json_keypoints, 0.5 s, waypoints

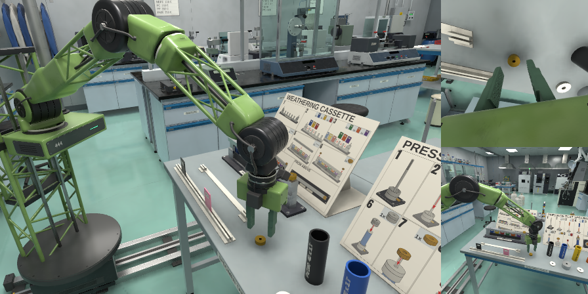R 1046 -294 45, 0 0 -100, 95 -31 0, 46. Base. Camera 1138 -853 519, -29 87 -40, 95 30 -4
{"arm": {"points": [1046.3, -293.7, 165.2, 1015.0, -283.7, 45.1, 1077.8, -304.0, 45.2]}, "base": [0.0, 0.0, 0.000]}

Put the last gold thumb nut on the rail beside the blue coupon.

{"arm": {"points": [1046.0, -292.5, 122.5, 1014.6, -282.5, 2.5, 1077.4, -302.8, 2.5]}}
